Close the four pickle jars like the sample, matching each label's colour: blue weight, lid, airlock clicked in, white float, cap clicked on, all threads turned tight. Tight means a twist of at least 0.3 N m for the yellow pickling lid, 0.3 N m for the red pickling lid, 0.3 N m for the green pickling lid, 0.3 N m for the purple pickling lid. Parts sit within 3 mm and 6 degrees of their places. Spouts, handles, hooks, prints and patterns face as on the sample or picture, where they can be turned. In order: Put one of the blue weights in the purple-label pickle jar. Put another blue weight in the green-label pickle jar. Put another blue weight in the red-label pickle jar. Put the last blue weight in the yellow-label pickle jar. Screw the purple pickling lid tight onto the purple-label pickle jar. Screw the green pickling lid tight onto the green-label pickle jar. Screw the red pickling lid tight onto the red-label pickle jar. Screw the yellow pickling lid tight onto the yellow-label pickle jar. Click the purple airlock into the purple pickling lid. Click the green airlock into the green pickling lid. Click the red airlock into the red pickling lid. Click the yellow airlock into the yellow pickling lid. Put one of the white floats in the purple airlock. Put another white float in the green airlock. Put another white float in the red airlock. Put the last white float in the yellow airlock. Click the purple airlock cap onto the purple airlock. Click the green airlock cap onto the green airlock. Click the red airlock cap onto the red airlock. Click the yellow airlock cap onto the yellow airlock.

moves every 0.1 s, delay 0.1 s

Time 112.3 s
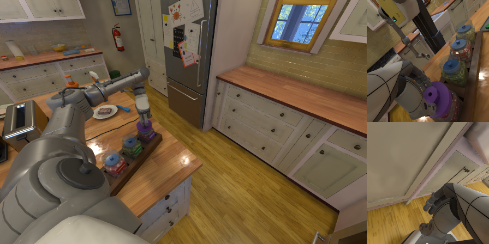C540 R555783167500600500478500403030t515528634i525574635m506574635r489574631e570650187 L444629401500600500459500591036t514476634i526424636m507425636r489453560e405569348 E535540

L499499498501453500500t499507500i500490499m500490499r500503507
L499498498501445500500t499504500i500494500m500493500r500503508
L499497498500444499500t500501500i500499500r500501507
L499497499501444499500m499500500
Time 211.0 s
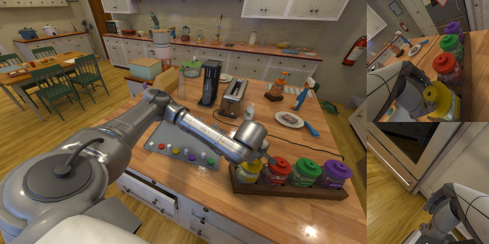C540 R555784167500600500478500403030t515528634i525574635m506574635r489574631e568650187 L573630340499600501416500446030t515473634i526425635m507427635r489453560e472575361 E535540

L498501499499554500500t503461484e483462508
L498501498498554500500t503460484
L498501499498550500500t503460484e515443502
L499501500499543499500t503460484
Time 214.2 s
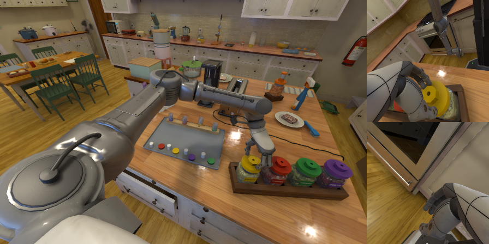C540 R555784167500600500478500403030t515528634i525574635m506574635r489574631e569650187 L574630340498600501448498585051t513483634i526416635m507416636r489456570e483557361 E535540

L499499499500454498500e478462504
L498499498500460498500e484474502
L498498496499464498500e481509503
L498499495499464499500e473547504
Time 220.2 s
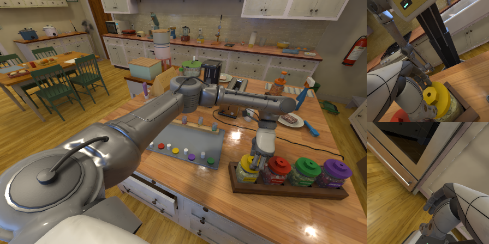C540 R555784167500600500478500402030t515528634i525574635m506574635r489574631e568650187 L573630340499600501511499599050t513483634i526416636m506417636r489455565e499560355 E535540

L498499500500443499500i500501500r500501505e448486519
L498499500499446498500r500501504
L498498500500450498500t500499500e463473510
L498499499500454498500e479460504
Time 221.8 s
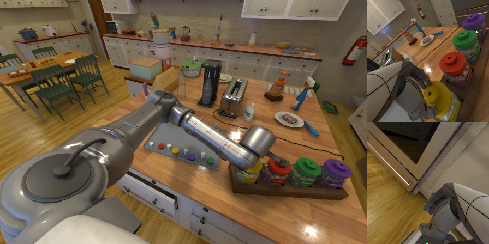C540 R555784168500600500478500403030t515528634i525574635m506574635r489574631e568650187 L573630340500600500444500417050t513482634i526416636m506416636r489456571e477575360 E535540

hold
hold
hold
L500500499t500498500i500502500m500502500
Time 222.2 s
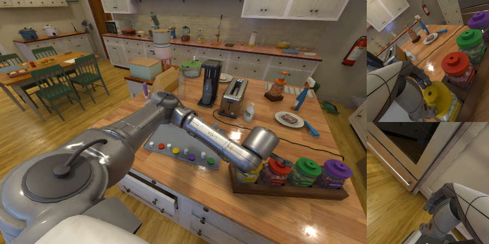C540 R555784168500600500478500403030t515528634i525574635m506574635r489574631e569650187 L573630340500600500446500416050t513482634i526416636m506416636r489456571e480576359 E535540

L501501499t501495500i500505500m500505500
L500501499i500505500m500505500
Lt501495500i500506500m500506500
Lt501495500i500506500m500506500
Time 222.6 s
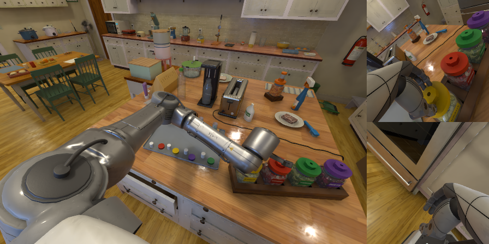C540 R555784168500600500478500402030t515528634i525574635m506574635r489574631e568650187 L573630340500600500446500416041t514478634i526421636m506421636r489456571e480577359 E535540

Li500506500m500506500
Lt501495500i499501500m500501500
Lt501492498i499505499m500504498
Lt502476493i498512497m500512495r500500497
L499500499500503500500t504463486i498520494m500519492
L499500500500519500500t504460484i497522493m499521492r500500497
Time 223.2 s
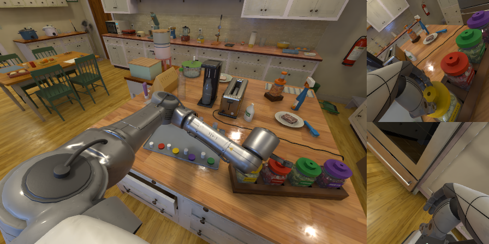C540 R555784168500600500478500403030t515528634i525574635m506574635r489574631e568650187 L573630340500600500446500416033t515473634i526424636m506425635r489456571e480577359 E535540

L499500500500537500500t504460483i497523492r500500497e471483510
L499500500500548500500t504460484i497523493m499521492r500500497
L499500500499550500500t504460483r500500497
L499500500499550500500t504460483m501520492r500500497
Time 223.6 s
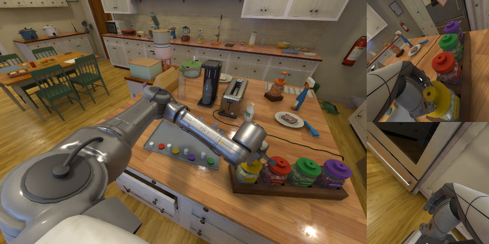C540 R555784168500600500478500403030t515528634i525574635m506574635r489574631e568650188 L573631340499600501416500445030t515472634i526425635m505426635r489456566e471571362 E535540

L499500499499549500500t504460483r500499497e491461506
L499500499499546500500t504460483r500499497
L499500499499541500500t504460483
L499500500499538500500t504460483r500499498
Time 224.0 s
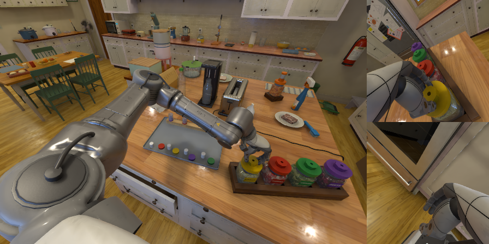C540 R555784167500600500478500402030t515528634i525574635m506574635r489574631e569650187 L573631340499600501401499511031t515472634i527425635m507426635r489455562e467556364 E535540

L500500500500536500500t504460483e520488497
L500500499500536500500t504460483r499499499e516518498
L499500499500541501500t504460483r499499499
L499500499499546501500t504460483
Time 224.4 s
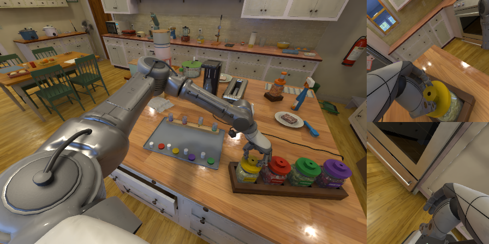C540 R555784168500600501478500403030t515528634i525574635m506574635r489574631e568650188 L574631341500600501419499559030t515472634i527426635m507426635r489454561e473550364 E535540

L499500498499549501500t504460483
L499500498500550501500t504460483e544517486
Re502500499 L499500498500550501500t504460483
L499500498500550501500t504460483
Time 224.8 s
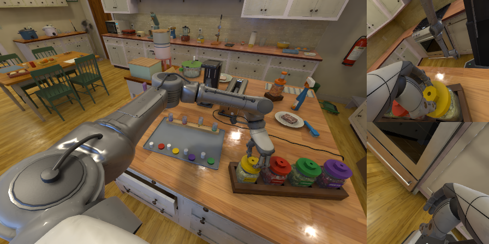C540 R555783167500600500478500402030t515528634i525574635m506574635r489574631e569650187 L574631340501600500472500596030t515472634i527425636m507426635r488454560e486559360 E535540

L498500498500543501500t504460483e542503480
L498500498501534501500t504460483e536497482
Re499500502 L498499499501527501500t504460483
L498499499501523501500t504460483
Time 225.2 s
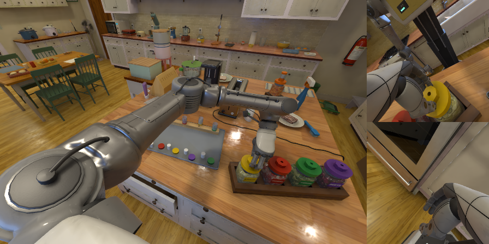C540 R555784167500600500478500402030t515528634i525574635m506574635r489574631e568650187 L574631340501600499531501595030t515473634i527426636m507427635r488454560e502560353 E535540

L498499499501520501500t504460483
L498499499501518501500t504460483m499519492
L498499499501513500500t504460483
Lt504460483
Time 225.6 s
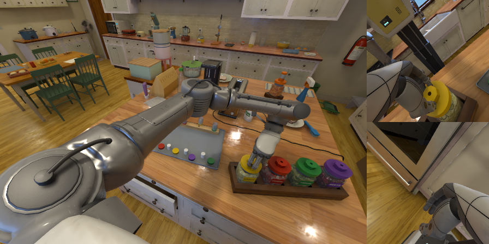C540 R555784167500600500478500402030t515528634i525574635m506574635r489574631e568650187 L574631340500600499556501583030t515472634i526425636m507428635r488454560e509560349 E535540

Lt504460483
Lt504460483
Lt504460483
L498499500500504500500t504460483
L498499500500506500500t504460483
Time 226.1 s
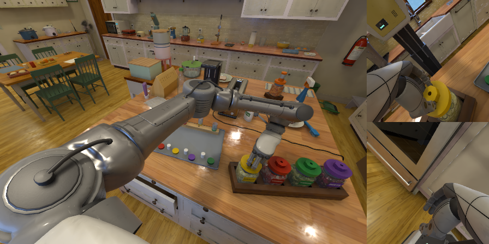C540 R555784167500600500478500403030t515528634i525574635m506574635r489574631e568650187 L574631340500600500560500580030t515472634i526425636m506428635r488454560e509560349 E535540

L498499500501507500500t504460483i497524492
L497499500501508500500t503460483
L497499500500507500500t503461483m500517493
Lt503460483
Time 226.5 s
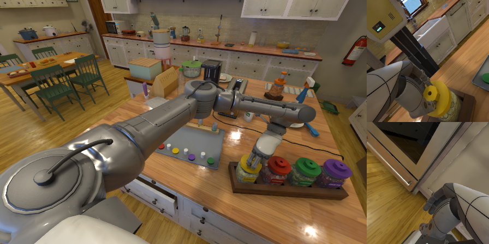C540 R555784168500600501478500403030t515528634i525574635m506574635r489574631e568650187 L574631340500600500565500576030t515472634i525424636m505428635r488454560e511561348 E535540

Lt503460483
Lt503461484
Lt503461483
L497499500501505500500t503461483e505497497
L497499500501507500500t502461483
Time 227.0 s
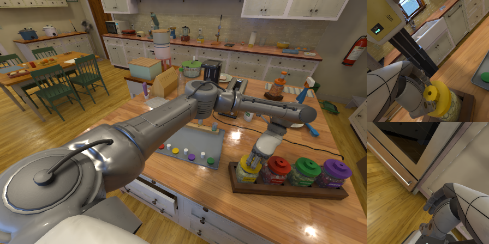C540 R554784168500600501478500402030t515528634i525574635m506574635r489574631e568650187 L574631340500600500567501575030t515472634i525424636m505428635r488454560e511561348 E535540

L497499500500509500500t502461483
L497499500500510500500t502461483
Lt502460483
L496499500501505500500t502460483m501515493
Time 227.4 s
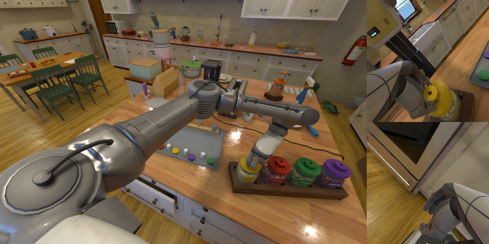C540 R554784168500600501478500403030t515528634i525574635m506574635r489574631e568650188 L574631340499600500572501569030t515472634i524424636m505429635r488454560e512560347 E535540

Lt501461483
Lt501460484
Lt501466487i499522493m501513495
L496499501500504500500t500485496i500510498m501505498e504497497
Re500500501 L496498501500505500500t500501500i500499500m500499500e505494497
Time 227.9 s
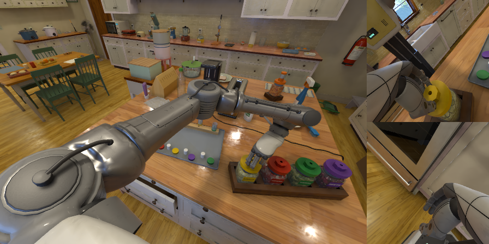C540 R554784168500600500478500402030t515528634i525574635m506574635r489574631e568650187 L574631339499600500573500568030t515472634i524424636m505429635r488454560e512560347 E535540

Le505493497
Li500499500m500499500
Lt500499500m500499500
L498498500t500500499i500498500m500498500
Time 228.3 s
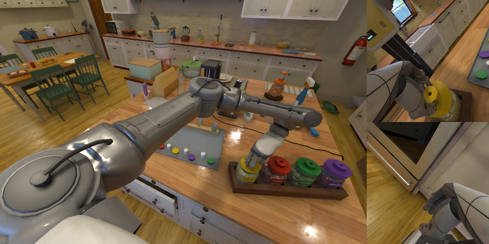C540 R554784168500600501478500402030t515528634i525574635m506574635r489574631e568650188 L574631340499600500576501565035t514476634i524422636m504427635r488454560e514558347 E535540

L498490501t499505500i500494500m501494500r500501502
L496479502t499507500i500493500m502490500r500501506e498484502
L488472512500490499500i501496499m502490499r500501507e485479512
L477472523500477499500t500502500i501500500m502496500r501501506e468481522
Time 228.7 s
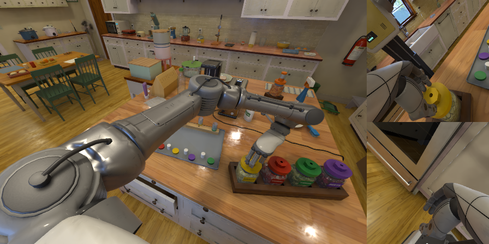C540 R555784167500600500478500403030t515528634i525574635m506574635r489574631e568650188 L573627340499600500576501565045t514480634i524416636m505421635r489455562e513555347 E535540

L466479536500468500500t500499500i501502500m501500500r501501505e452487527
L461488543500464500500i500502500r500501504e447492527
L458497546499462500500m500501500r500501503
L458502546499462500500m500501500
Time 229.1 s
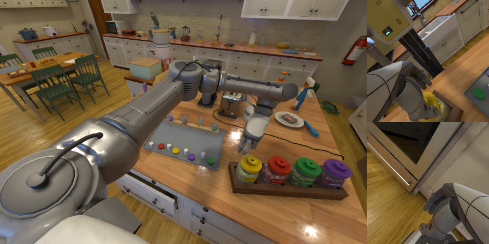C540 R555784167500600500478500402030t515528634i525574635m506574635r489574631e568650187 L562619353500600501546499589048t513481634i525417636m507417635r489456570e496548357 E535540

L458506545500463500500
L460507545500463500500
L460508545500463500500
L460509545500463499500e451501505
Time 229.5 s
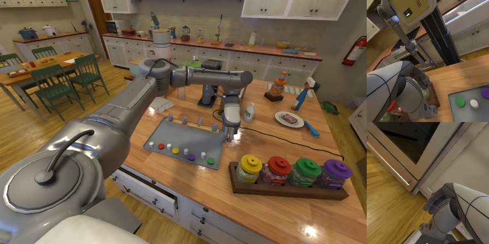C540 R555784167500600500478500403030t515528634i525574635m506574635r489574631e568650187 L546621371499600500494500600047t513481634i525417635m507418635r489457571e472550364 E535540

L459509545501463499500e453498503
L459508544501463500500e456500501
L460508544501464500500e460500498
L460508544501463500500e462499496
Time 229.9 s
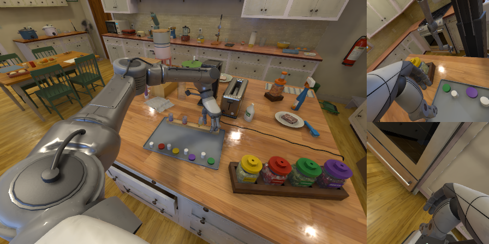C540 R555784167500600500478500402030t515528634i525574635m506574635r489574631e569650187 L530625390499600500444500583047t513481634i525417635m507418635r489457571e452549365 E535540

L461508544501464499500e466500495
L460509544501463500500e470501496
L461508544501463500500e474500495
L461508544501463500500e478499495
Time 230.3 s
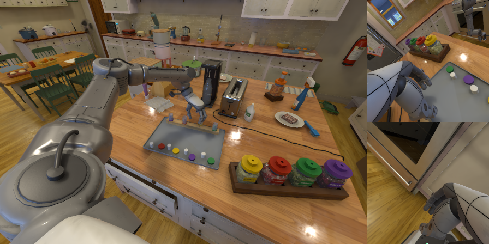C540 R555783167500600500478500402030t515528634i525574635m506574635r489574631e569650187 L513629409499600500410500544047t513481634i525417635m507418635r489457571e438549363 E535540

L461509544501463500500e482500495
L461508544501463500500e486500496
L461508543501463500500e491498497
L461508544501463500500e497499499
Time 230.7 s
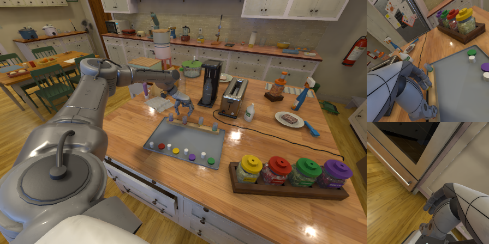C540 R555784167500600500478500402030t515528634i525574635m506574635r489574631e569650187 L497632427500600499400499493047t513481634i525417635m507418635r489457571e430549361 E535540

L465507540502467500500e502499501
L470507536502471500500
L477505528501481501500
L484503520501492501500
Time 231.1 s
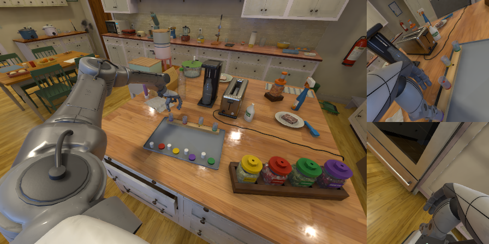C540 R555784167500600500478500403030t515528634i525574635m506574635r489574631e569650187 L482636444501600499415500447047t513481634i525417635m507418635r489457571e429548360 E535540

L491501510
hold
hold
hold
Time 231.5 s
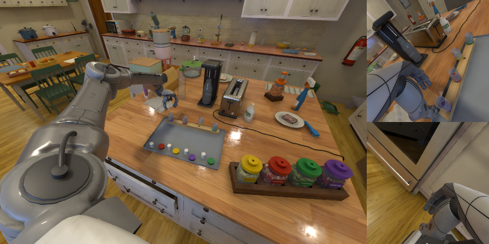C540 R555784167500600500478500403030t515528634i525574635m506574635r489574631e569650187 L477637450500600500419500441047t513481634i525417635m507418635r489457571e431552361 E535540

hold
hold
L501499498
L502499497
hold
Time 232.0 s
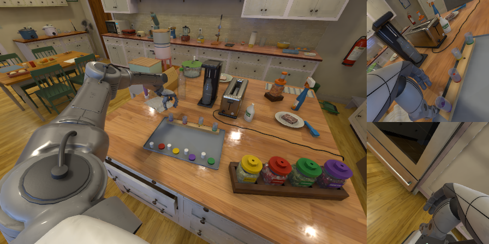C540 R555784167500600500478500403030t515528634i525574635m506574635r489574631e569650187 L477637450500600500419500442047t513481634i525417635m507418635r489457571e431552361 E535540

hold
hold
L499509497
L497521497
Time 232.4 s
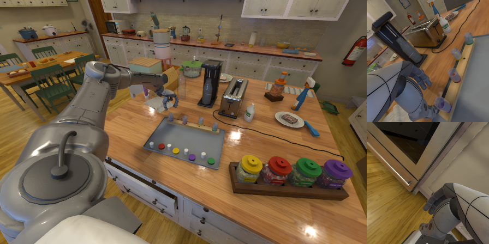C540 R555784167500600500478500403030t515528634i525574635m506574635r489574631e569650187 L477637450500600500419500442047t513481634i525417635m507418635r489457571e431552361 E535540

L497533497
L498537498
L500533497
L501522497e512519502
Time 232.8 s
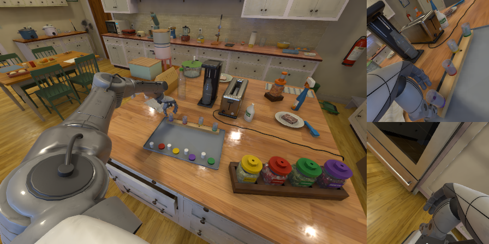C540 R555784167500600500478500403030t515528634i525574635m506574635r489574631e569650187 L476651449500600500419500442047t513481634i525417635m507418635r489457571e433561361 E535540

L501510498e509510501
Le506504501
hold
hold
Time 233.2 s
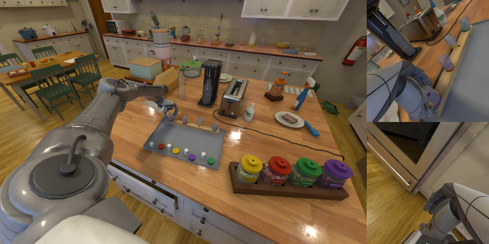C540 R555783167500600500478500402030t515528634i525574635m506574635r489574631e569650187 L476656449500600500419500442047t513481634i525417635m507418635r489457571e436565361 E535540

Lt500499500i500502500m500501500
Lt501495500i500505500m500505500
hold
Lt501496500i500505500m500505500
Lt501496500i500505500m500505500
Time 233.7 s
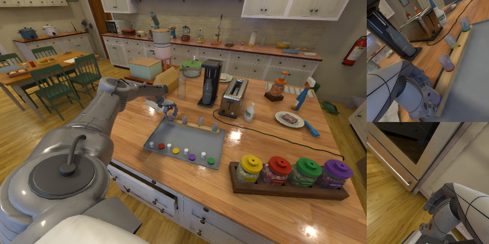C540 R555783167500600500478500402030t515528634i525574635m506574635r489574631e569650187 L476656449500600500419500442039t514477634i525422635m507422635r489457571e436565361 E535540

Li500505500m500505500
Lt501496500i500505500m500505500
Lt501496500i500505500m500505500
Lt500499500i500505500m500505500
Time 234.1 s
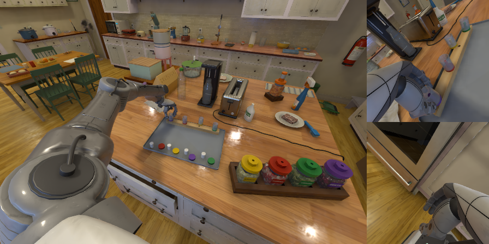C540 R555783167500600500478500402030t515528634i525574635m506574635r489574631e569650187 L476656449500600500419500442030t515474634i525428636m507428635r489457571e436565362 E535540

Lt500495499i500503499m500502499
Lt502481495i499508497m500507497r500500498
Lt503468489i498514495m500512494r500500497
L500497498t504465487i498516495m499515494r500500497
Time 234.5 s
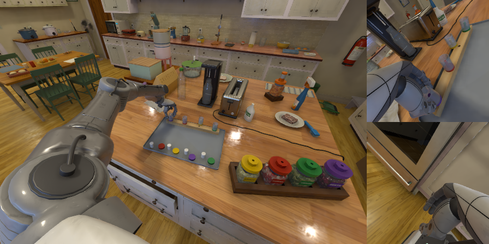C540 R555783167500600500478500403030t515528634i525574635m506574635r489574631e569650187 L476656449500600500419500442026t515472634i526430635m507430635r489457570e436565362 E535540

L500488498t504466487i498518494m499516493r500500497
L500477498t503467487r500500497
L502462497500502500500t503467488i497518494r500500497
L507454494500504500500t503467488r500499497
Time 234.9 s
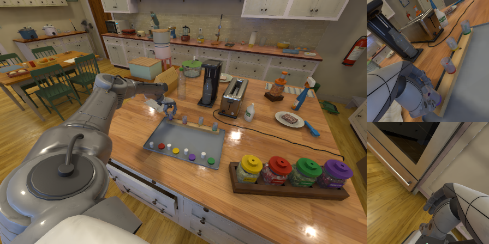C540 R555783167500600500478500402030t515528634i525574635m506574635r489574631e569650187 L476650449500600500419500442024t515470633i527430635m506430635r489456566e434562361 E535540

L518453489500507500500t503467488r500499497e494469499
L530458482500509500500t503467487r500499497e499469499
L540465477500510500500t503467487r500499497e502475500
L544472475499511500500t503467487e507481500
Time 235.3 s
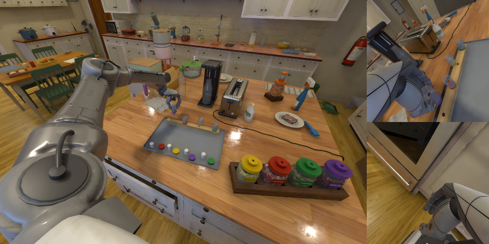C540 R555784167500600500478500403030t515528634i525574635m506574635r489574631e569650187 L485633445500600501413500450024t515470634i526430635m506430635r489455562e431549361 E535540

L545474474499511500500t503467487r500499499e510484501
L545474474500511499500t503467487r500499499e512484502
L545475474500510499500t503467487
L545474474500510500500t503467488
